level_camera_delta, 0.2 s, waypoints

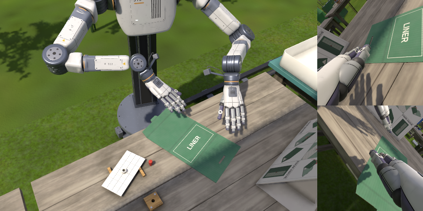R 19 882 822, 7 100 -5, 83 -9 -55, 30, tips 56 104 74, 27 144 97, 4 153 102, -18 145 98, -40 122 85. L 279 886 749, 0 100 -8, 0 8 100, 31, tips 55 -104 74, 27 -145 95, 4 -153 102, -18 -145 98, -40 -121 87. Base. Camera 923, -1 74 67, 100 1 0

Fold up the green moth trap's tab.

R500476500500500500499t500500500i500500500m500500500r500500500l500500500 L500476500t500500500i500500501m500500500r500500500l500498498 B500500500
